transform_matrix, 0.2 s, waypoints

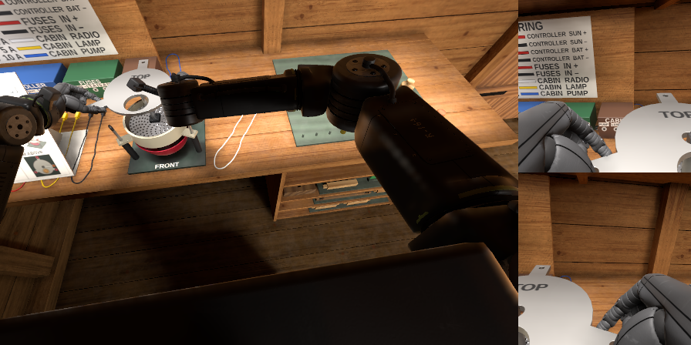R 590 137 1054, 37 51 -78, 89 -43 14, 12, tips 13 21 105, 13 54 106, 6 38 53, -9 36 47, -18 35 43. L 589 314 1054, 37 -52 -77, -90 -41 -14, 11, tips 12 -23 104, 13 -56 105, 5 -38 53, -8 -36 47, -18 -35 43. Base. Camera 121 -7 1446, 49 -8 -87, -15 -99 0
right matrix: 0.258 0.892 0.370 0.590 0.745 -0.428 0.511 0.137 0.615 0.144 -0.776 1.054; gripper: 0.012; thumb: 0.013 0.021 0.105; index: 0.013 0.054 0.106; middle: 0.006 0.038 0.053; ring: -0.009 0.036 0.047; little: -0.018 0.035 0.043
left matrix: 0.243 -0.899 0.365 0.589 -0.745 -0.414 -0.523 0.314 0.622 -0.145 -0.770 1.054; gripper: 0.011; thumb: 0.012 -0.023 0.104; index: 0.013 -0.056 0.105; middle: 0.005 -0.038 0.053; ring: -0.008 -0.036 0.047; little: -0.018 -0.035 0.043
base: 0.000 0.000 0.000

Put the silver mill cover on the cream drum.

right matrix: 0.256 0.892 0.374 0.589 0.746 -0.428 0.511 0.136 0.615 0.148 -0.774 1.025; gripper: 0.000; thumb: 0.014 0.047 0.096; index: 0.018 0.026 0.093
left matrix: 0.242 -0.898 0.368 0.588 -0.746 -0.415 -0.522 0.314 0.621 -0.148 -0.770 1.025; gripper: 0.000; thumb: 0.013 -0.047 0.095; index: 0.017 -0.032 0.095; ring: -0.008 -0.035 0.047; little: -0.018 -0.034 0.043
